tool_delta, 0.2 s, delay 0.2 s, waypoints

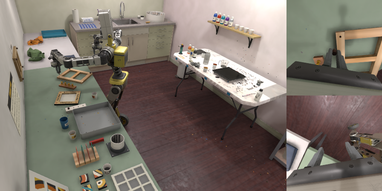R -503 976 2292, 0 100 0, 95 0 -30, 70. L -816 998 1832, 0 100 0, 58 0 81, 14. Base. Camera 1097, 3 56 83, 100 -6 0

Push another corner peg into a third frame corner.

R500500500500500501500 L540517524500499500486 B500500500
